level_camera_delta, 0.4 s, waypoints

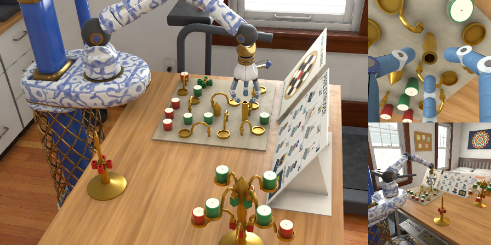R 168 938 1452, -1 100 0, -15 -1 -99, 42, tips 0 -29 147, 25 15 146, -25 15 147. Base. Camera 1050, -4 58 81, 100 6 0

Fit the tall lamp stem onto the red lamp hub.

R499527500500500500490t500505500i496498500m504497500
